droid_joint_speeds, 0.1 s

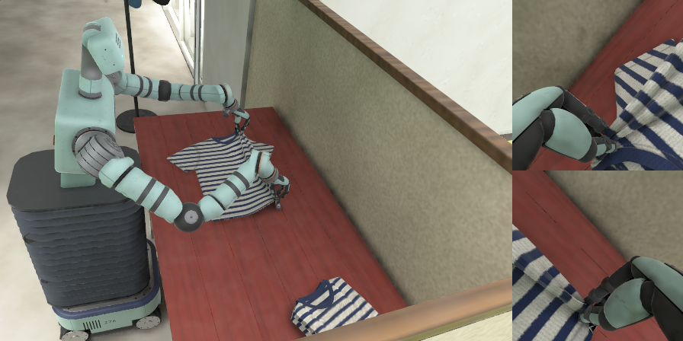R joints 56 39 -22 83 62 -94 57, 660 -241 862, 0 1 -100, 100 1 0, 2, tips 13 28 105, 18 42 105, 3 43 107. L joints 59 40 -33 89 64 -96 71, 638 187 860, 0 0 -100, -100 0 0, 2, tips 13 -27 105, 18 -41 105, 3 -41 106. Torso joints 185. Base. Camera 190 -1164 1818, 29 71 -64, 95 -28 11

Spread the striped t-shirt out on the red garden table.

[0.08, 0.04, 0.04, 0.05, 0.13, -0.18, 0.07, 1.00, 0.000, 0.000, 0.000, 0.000, 0.000, 0.000, 0.000, 0.000, 0.000, 0.10, 0.03, 0.04, 0.04, 0.15, -0.17, 0.07, 1.00, 0.000, 0.000, 0.000, 0.000, 0.000, 0.000, 0.000, 0.000, 0.000, 0.000, 0.000, 0.000, 0.00]
